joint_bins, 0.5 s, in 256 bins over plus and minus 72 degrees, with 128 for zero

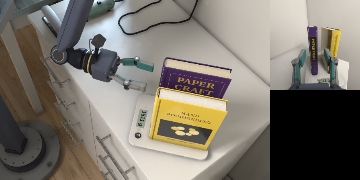R joints -27 79 -31 130 26 -101 -141, 571 -72 170, 99 -15 2, -15 -99 1, 55. Camera 594 -551 817, -5 56 -83, 99 16 4

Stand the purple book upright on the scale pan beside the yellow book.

115 111 139 137 165 150 115 233
